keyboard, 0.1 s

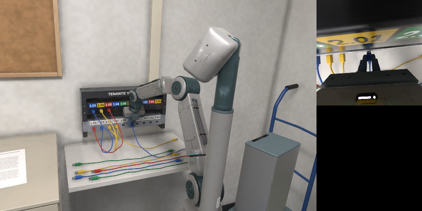R -127 529 1317, -16 91 39, 93 1 37, 13. Base. Camera 660, 2 30 96, 100 -5 0

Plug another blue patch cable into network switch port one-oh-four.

> w1 x13
